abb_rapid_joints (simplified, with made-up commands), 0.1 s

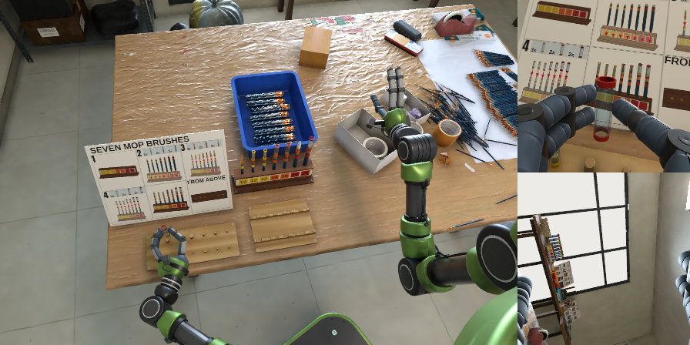R joints 25 5 131 0 -70 0, 598 -461 1160, 88 -41 26, -24 11 97, 126, tips 0 -75 146, 12 74 147, -12 74 147. L joints 23 13 65 92 -79 -13, 686 268 852, 96 -27 0, -27 -96 0, 13, tips 0 16 145, 12 -14 147, -12 -14 147. Torso joints 583. Base. Camera 195 296 1912, 41 -32 -85, -57 -82 3
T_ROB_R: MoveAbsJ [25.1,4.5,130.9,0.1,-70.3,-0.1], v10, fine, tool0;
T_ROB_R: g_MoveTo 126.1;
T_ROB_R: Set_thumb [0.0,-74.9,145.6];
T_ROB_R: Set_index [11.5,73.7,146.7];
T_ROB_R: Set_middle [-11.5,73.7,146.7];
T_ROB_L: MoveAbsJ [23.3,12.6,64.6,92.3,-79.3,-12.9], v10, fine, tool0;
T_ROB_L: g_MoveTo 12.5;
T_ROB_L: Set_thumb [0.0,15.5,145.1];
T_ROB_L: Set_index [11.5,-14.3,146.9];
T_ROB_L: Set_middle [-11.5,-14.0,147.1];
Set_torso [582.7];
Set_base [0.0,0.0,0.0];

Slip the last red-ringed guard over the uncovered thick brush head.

T_ROB_R: MoveAbsJ [25.1,4.5,130.9,0.1,-70.2,-0.1], v10, fine, tool0;
T_ROB_R: Set_thumb [0.0,-74.8,145.6];
T_ROB_R: Set_index [11.5,73.6,146.8];
T_ROB_R: Set_middle [-11.5,73.6,146.8];
T_ROB_L: MoveAbsJ [17.4,6.8,77.9,91.8,-73.2,-5.7], v600, fine, tool0;
T_ROB_L: g_MoveTo 0.0;
T_ROB_L: Set_thumb [0.0,9.4,142.9];
T_ROB_L: Set_index [11.5,-9.1,145.0];
T_ROB_L: Set_middle [-11.5,-8.7,145.2];
Set_base [-0.1,0.1,0.0];
